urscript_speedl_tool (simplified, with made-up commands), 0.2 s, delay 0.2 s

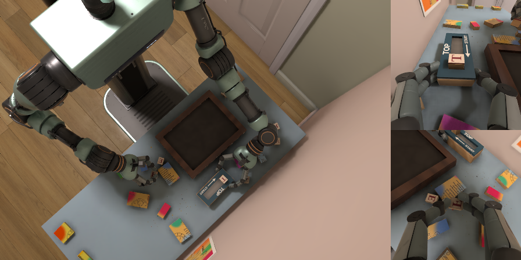R -157 1293 53, 65 74 -17, -2 -21 -98, 16, tips 0 -18 145, 12 12 144, -12 20 147. L 116 1334 43, -61 49 -62, -71 1 71, 59, tips 0 40 145, 12 -36 147, -12 -38 146. Base. Camera 1361, 0 99 17, 100 0 0

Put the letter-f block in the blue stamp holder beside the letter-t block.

right: speedl(in_tool([0.135, 0.042, 0.077, 0.38, 0.14, -0.51]), a=5)
right: rq_move(253)
right: set_thumb([0.000, 0.000, 0.000])
right: set_index([0.000, 0.000, 0.000])
right: set_middle([0.000, 0.000, 0.000])
left: speedl(in_tool([0.000, 0.000, 0.000, 0.00, 0.00, 0.00]), a=5)
left: rq_move(165)
left: set_thumb([0.000, 0.000, 0.000])
left: set_index([0.000, 0.000, 0.000])
left: set_middle([0.000, 0.000, 0.000])
set_base([0.000, 0.000, 0.00])
